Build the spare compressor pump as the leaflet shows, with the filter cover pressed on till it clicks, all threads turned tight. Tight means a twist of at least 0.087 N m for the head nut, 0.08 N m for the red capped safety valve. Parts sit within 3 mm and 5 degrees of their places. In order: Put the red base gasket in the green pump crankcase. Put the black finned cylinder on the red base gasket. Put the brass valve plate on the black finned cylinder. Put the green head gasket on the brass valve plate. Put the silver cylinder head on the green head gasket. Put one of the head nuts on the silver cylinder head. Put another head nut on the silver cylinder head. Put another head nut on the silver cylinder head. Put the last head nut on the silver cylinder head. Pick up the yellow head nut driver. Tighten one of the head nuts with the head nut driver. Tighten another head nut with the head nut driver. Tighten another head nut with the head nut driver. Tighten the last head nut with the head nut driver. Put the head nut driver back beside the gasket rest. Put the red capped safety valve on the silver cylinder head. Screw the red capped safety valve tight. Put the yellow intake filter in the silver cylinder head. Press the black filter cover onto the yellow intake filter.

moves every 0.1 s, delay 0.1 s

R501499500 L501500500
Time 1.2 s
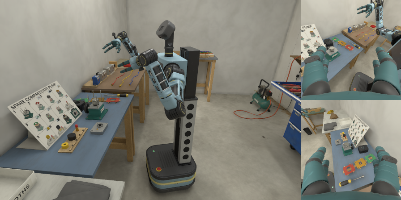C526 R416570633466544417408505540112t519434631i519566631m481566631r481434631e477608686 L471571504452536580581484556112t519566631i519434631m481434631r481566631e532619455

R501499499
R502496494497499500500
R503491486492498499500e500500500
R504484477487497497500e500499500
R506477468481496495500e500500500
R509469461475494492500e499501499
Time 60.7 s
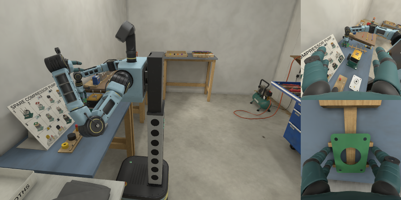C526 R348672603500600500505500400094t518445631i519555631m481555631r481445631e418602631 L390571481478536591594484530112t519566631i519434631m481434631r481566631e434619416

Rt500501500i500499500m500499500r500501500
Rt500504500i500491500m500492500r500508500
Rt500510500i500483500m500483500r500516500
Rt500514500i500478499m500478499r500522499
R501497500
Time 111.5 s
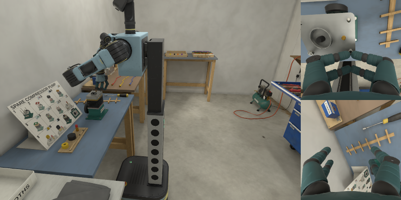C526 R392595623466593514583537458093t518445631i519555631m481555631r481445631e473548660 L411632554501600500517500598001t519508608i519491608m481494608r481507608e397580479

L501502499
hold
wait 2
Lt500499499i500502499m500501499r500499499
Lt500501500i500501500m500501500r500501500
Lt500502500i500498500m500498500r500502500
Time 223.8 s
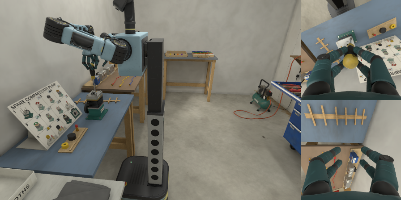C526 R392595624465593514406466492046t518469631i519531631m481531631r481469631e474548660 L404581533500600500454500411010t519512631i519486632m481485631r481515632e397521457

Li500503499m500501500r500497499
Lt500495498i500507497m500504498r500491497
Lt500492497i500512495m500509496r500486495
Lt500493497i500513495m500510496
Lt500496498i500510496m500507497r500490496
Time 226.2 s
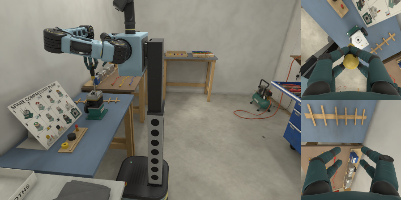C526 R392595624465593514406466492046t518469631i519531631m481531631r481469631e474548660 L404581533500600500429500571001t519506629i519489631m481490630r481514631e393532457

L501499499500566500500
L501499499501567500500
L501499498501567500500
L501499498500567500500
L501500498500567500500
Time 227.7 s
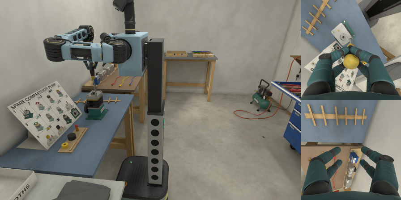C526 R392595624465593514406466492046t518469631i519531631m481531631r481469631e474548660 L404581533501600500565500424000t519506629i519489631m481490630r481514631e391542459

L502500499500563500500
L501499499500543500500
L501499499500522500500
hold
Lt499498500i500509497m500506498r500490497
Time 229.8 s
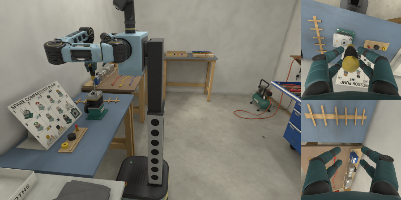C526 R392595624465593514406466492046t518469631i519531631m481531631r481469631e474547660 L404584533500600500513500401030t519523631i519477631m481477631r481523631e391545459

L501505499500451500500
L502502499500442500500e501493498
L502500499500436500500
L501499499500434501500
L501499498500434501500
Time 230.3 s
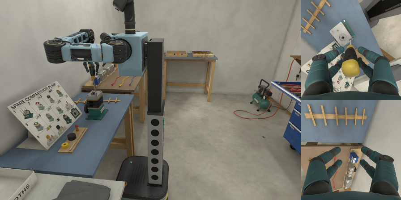C526 R392595624465593514406466492046t518469631i519531631m481531631r481469631e474548660 L404587533501600500582499442030t519523631i519477631m481477631r481523631e391544459

L501500498500434500500
L501500499501433500500
L501499499500433500500
L501499499500433500500
L501500499500434500500
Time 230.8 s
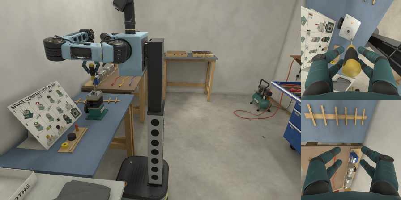C526 R392595623465593514406466492046t518469631i519531631m481531631r481469631e474548660 L404586533501600500591500541030t519523631i519477631m481477631r481523631e392541458

L501500499500434500500e502489498
L501499498500434500500
L501499498500433500500
L501499498500433501500
L501500499499433500500
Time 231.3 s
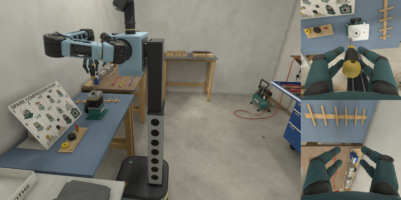C526 R392595624465593514406466492046t518469631i519531631m481531631r481469631e474548660 L404586533501600500521500598030t519523631i519477631m481477631r481523631e392537457

L501500499500434500500
L501500499500434500500
L501499498500434500500
L501498499500433500500
L501496499500433500500e503486500
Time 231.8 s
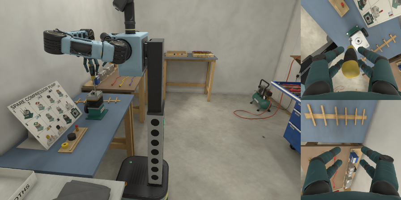C526 R392595624465593514406466492046t518469631i519531631m481531631r481469631e474548660 L404586533500600500420500560030t519523631i519477631m481477631r481523631e393534457

L501494499500433500500
L501492499500434500500
L502491498500434500500
L501490498500434500500
L501491499500433500500
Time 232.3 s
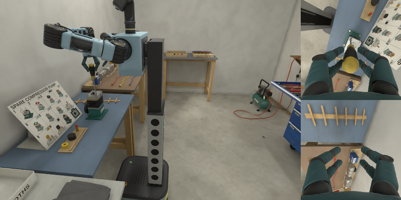C526 R392595624465593514406466492046t518469631i519531631m481531631r481469631e474547660 L404583533500600500408500462030t519523631i519477631m481477631r481523631e395527457

L501494499500437500500
L501497499500456499500
hold
hold
hold
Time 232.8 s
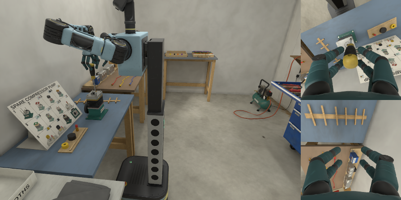C526 R392595624465593514406466492046t518469631i519531631m481531631r481469631e474547660 L404581533500600500454500411030t519523631i519477631m481477631r481523631e396522457

hold
Lt500495500i500505500m500505500r500494500
hold
Lt500495500i500505500m500505500r500494500
Lt500495500i500505500m500505500r500494500
Lt500495500i500505500m500505500r500494500
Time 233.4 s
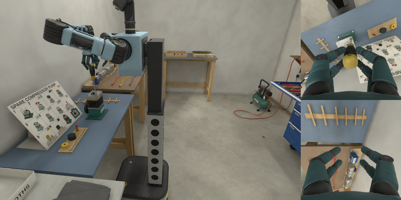C526 R392595624465593514406466492046t518469631i519531631m481531631r481469631e474547660 L404581533501600500454500411021t519518631i519481631m481482631r481518631e396523457

Lt500495500i500505500m500505500r500494500
Lt500497500i500505500m500505500r500495500
Lt500501500i500505500m500500499
Lt500495498i500508497m500509497r500492497
Lt500488495i500515493m500517492r500484492
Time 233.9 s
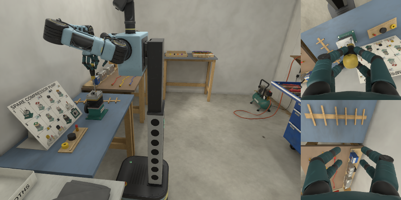C526 R392595624465593514406466492046t518469631i519531631m481531631r481469631e474547660 L404581533501600500454500411011t519514631i519487632m481485632r481512632e396523457

Lt500484493i500520489m500523489r500479488
Lr500482490
Lt499486494m500521490r500483491
hold
Lt499487494
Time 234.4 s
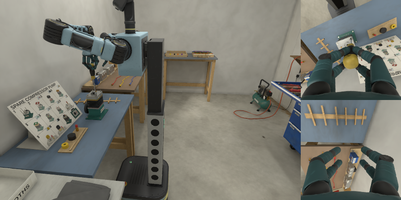C526 R392595624465593514406466492046t518469631i519531631m481531631r481469631e474547660 L404582533501600500454500411004t520511630i519491630m481489630r481507629e396523457

hold
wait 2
L501499498500503500500
L501499498500510500500e501498500
L501499499500520500500
L502499499500530501500
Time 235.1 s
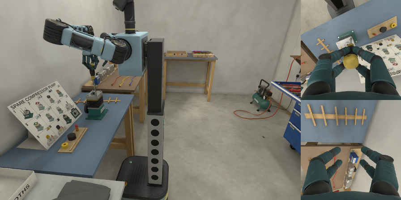C526 R392595624465593514406466492046t518469631i519531631m481531631r481469631e474547660 L404582533501600500450500414004t520511630i519491630m481490630r481507629e397523457

L502499499500542501500
L501499499500553500500
L501499498500560500500
L501499498500563500500
L501499498500565500500
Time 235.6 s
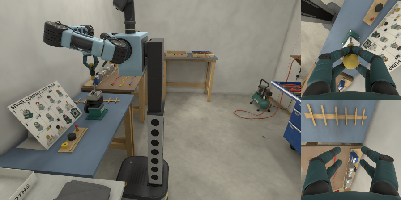C526 R392595624465593514406466492046t518469631i519531631m481531631r481469631e474547660 L404581533500600500407500464004t520511630i519491630m481490630r481507629e395526457

L501499499500565500500
L501499499500565500500t498487494i501517491m501519490r501484492
L501499499501565500500i501517491m501518490r501486492
L501499499501565500500i501517491m501518490r501486493
L502499499500565500500
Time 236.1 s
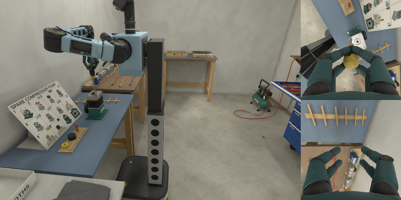C526 R392595624465593514406466492046t518469631i519531631m481531631r481469631e474547660 L404581533500600500420500560004t520511630i519491630m481491630r481506629e393532457

L502500499500565500500e498507502
L501500499500565500500i501517491m501518490r501486493
L501499498501565500500i501517491m501518490r501486493
L501499498501565500500i501517491m501518490r501486493
L501500498501565500500i501517491m501518490r501486493
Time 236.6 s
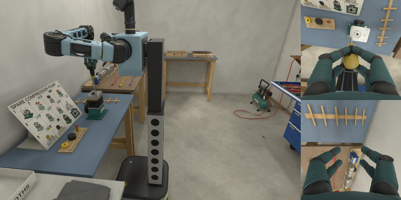C526 R392595624465593514406466492046t518469631i519531631m481531631r481469631e474548660 L404581533500600500508500600004t520511630i519491630m481491630r481506629e392536458

L501499498500565500500i501517491m501518490r502486493
L501499499500553500500i502517491m502518491r502486493
L502499499500531500500i502517491m502518491r502486493
Lt497487494i502518491m502518491r502486493
Li502518491m502518491r502486493
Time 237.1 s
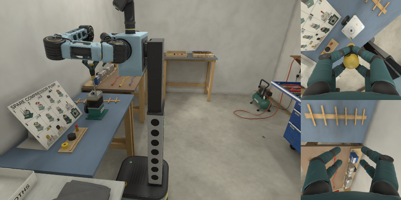C526 R392595624465593514406466492046t518469631i519531631m481531631r481469631e474548660 L404581533501600500581500559003t520510630i519491630m481491630r481506629e391540459

Li502517491m502518491r502486493
Li502517491m502518490r502486493
L501499499500507500500i502517491m502518490r502486493
L501499499500520500500i502517491m502518490r502486493
L501499499500534500500i502517491m502518490r502486493
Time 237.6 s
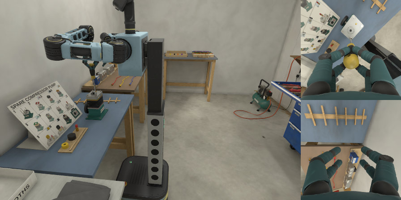C526 R392595624465593514406466492046t518469631i519531631m481531631r481469631e474548660 L404581533501600500584500554003t520510630i519491630m481491630r481506629e391540459

L501499499500544500500i502517491m502518490r502486493
L501499499500550500500i502517491m502518490r502486493e500499501
L501499498500552500500i502518491m502518490r502486493e501493497
L501499498501543500500i502518491m502518491r502486493
L501499498501526500500t498488494m500518490r500482490
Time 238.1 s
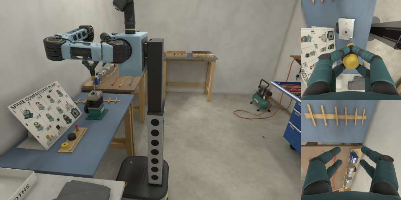C526 R392595624465593514406466492046t518469631i519531631m481531631r481469631e474548660 L404582533500600500599500487002t520509630i519491630m481492630r481506630e391541459

hold
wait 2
Lt498489495m500517491
Lt498494497i500511494m500509494r500490494
Lt498505501i500497500m500495500r500505500
Lt498513502i500488502m500485502r500516502
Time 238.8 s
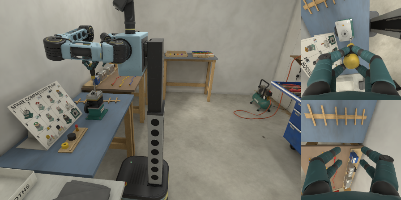C526 R392595624465593514406466492046t518469631i519531631m481531631r481469631e474548660 L404582533501600500596499473003t521509629i519490630m481492629r481506629e392540458

Lt498514502i500486502m500484502r500518502
Lt498513501m500485502r500516501
Lt497509500i500495500m500494500r500511500
Lt498506500m500498500r500507500
L501500499t497503500
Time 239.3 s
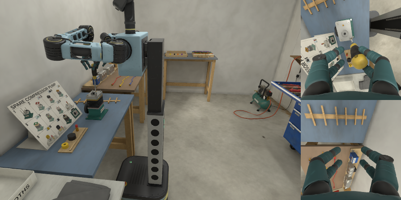C526 R392595624465593514406466492046t518469631i519531631m481531631r481469631e474548660 L404581533500600500596500472033t520526631i519477631m481476631r481526631e392540458

L502501499t498496499i500507498m500507499r500494499
L502504499t499488497i500516495m500515495r500483496
L501507499t499484495i500523491m500522491r500475492
L501509499t499487496i500516493m500517493
L500508498t499497500i500503499m500504499r500493498
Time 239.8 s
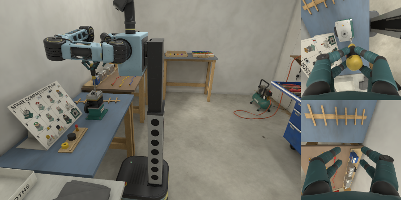C526 R392595624465593514406466492046t518469631i519531631m481531631r481469631e474548660 L404583533501600500596500472003t520513627i519494626m481491626r481512627e391541459

Lt499500502i500500502m500502501r500498501
L500503498t499503503i500497503m500500502r500501502
L500500498t499504503i500496503m500498502r500503503
L500497499t498505503i500495503m500497502r500504503
L501496499t498505502i500495502m500496502r500505502
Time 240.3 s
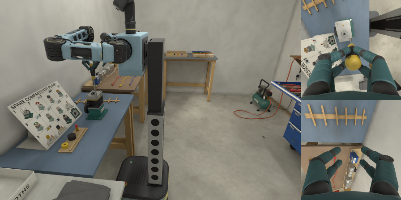C526 R392595624465593514406466492046t518469631i519531631m481531631r481469631e474548660 L404582533501600500596499472006t520513629i519491628m481489628r481512628e391541458

L501496499t498507502i500490502m500492502r500506502
Lt499506501r500505501
Li500493501r500504501
Lm500497500r500502500
Lm500498500
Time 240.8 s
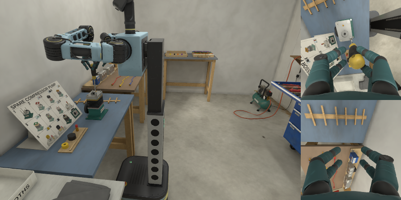C526 R392595624465593514406466492046t518469631i519531631m481531631r481469631e474548660 L404582533501600500596500472022t520520631i519481630m481481631r481520631e391541459

Lt498495499i500509499m500507499r500494499
Lt498490498i500516497m500514497r500487497
Lt498486496i500522493m500521493r500480493
Lt499486495i500520491m500520491r500479491
Lm500517492
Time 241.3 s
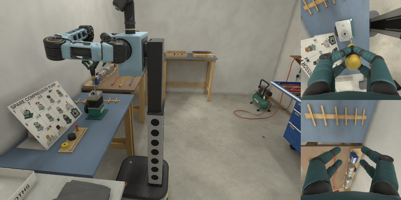C526 R392595624465593514406466492046t518469631i519531631m481531631r481469631e474548660 L404581533501600500596500472001t520512629i519495628m481491629r481511629e391540459

Lt498489496i500514493m500517492r500482492
Lm500517492
hold
hold
Lt498489495i500515492m500519491r500482491
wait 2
L501500498500494501500
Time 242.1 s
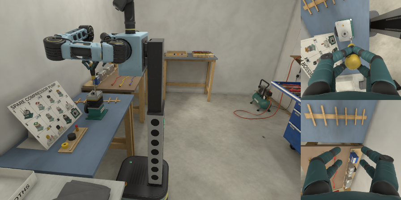C526 R392595624465593514406466492046t518469631i519531631m481531631r481469631e474548660 L404581533501600500596499472000t520511629i519496628m481491629r481510629e391540459

L501500498500488500500e501495499
L501499499500489500500
L501498499500494500500
L502494499
L501490498500498500500
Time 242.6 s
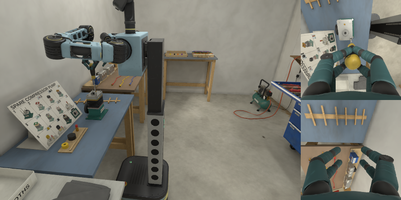C526 R392595624465593514406466492046t518469631i519531631m481531631r481469631e474547660 L404581533500600500599500483000t520511629i519496628m481491629r481510629e392539458

L500486499500493500500
L498485499500485500500
L497489500500474499500
L494494500500464499500
L493498500499456499500
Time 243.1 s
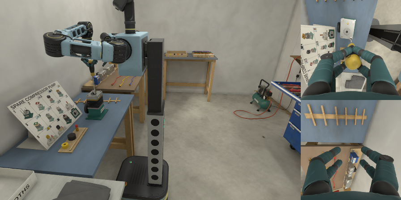C526 R392595624465593514406466492046t518469631i519531631m481531631r481469631e474547660 L403576533501600500600499506000t520511629i519496628m481491629r481510629e392536459

L492499499499451499500
L492500500498448499500
L491500500498448499500e502491499
L491500500498448499500e502492500
L492499500498448499500e502492500
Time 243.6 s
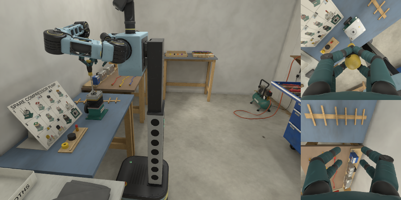C526 R392595623465593514406466492046t518469631i519531631m481531631r481469631e474547660 L399576534504600499573498568000t520511629i519496628m481491629r481510629e393533459

L492499500498447499500e502492500
L492500500497447499500e502491501
L491500500497448499500
L491500500496448499500
L491499500496448499500
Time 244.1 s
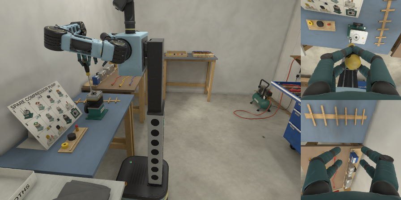C526 R392595623465593514406466492046t518469631i519531631m481531631r481469631e474547660 L394576534507600499492502600000t520511629i519496628m481491629r481510629e394530459

L492500500496448499500
L492500500496448499500
L491499500495448500500
L491499500494448499500e503489505
L491500500494448499500
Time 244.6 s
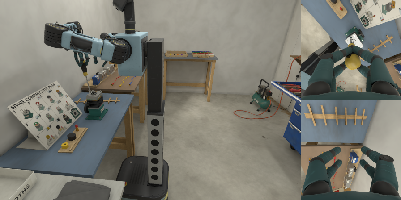C526 R392595623465593514406466492046t518469631i519531631m481531631r481469631e474547660 L390577535510600498422509562000t520511629i519496628m481491629r481510629e394527460

L491500501494448500500
L490499501494448500500
L490499500494448500500
L490500500493448500500
L491500500493448500500
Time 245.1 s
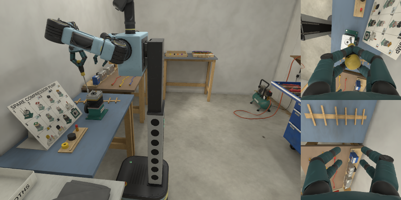C526 R392595624465593514406466492046t518469631i519531631m481531631r481469631e474548660 L385577536512599498402512485000t520511629i519496628m481491629r481510629e395522462

L491500500493448499500
L490499500493448500500
L490499500492449500500
L491499500492453500500e503490510
L492500500493459500500e503491509
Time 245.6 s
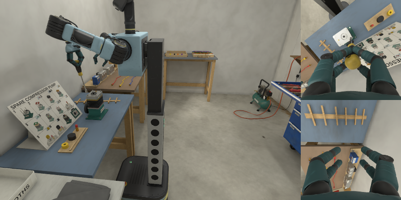C526 R392595623465593514406466492046t518469631i519531631m481531631r481469631e474548660 L380577536516599497444506418000t520511629i519496628m481491629r481510629e396519465

L494500500495467500500
L496500499496476500500
L499501499498486500500
L500503499
L501503499
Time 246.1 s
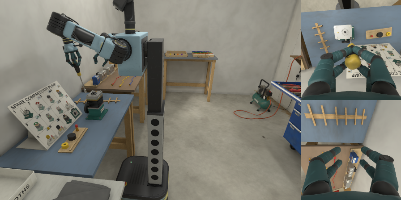C526 R392595624465593514406466492046t518469631i519531631m481531631r481469631e474547660 L377577537517598497482500402000t520511629i519496628m481491629r481510629e397516468

L501503498
L501502498
hold
L501501499
hold
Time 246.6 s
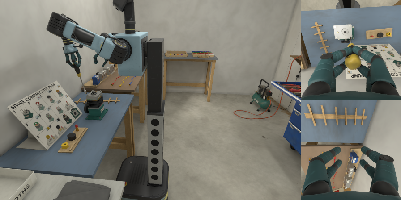C526 R392595624465593514406466492046t518469631i519531631m481531631r481469631e474547660 L377579537517598497482500402000t520511629i519496628m481491629r481510629e397517467

hold
hold
L505499500499500500500
L508499501498500501500
L509499501
L507499500
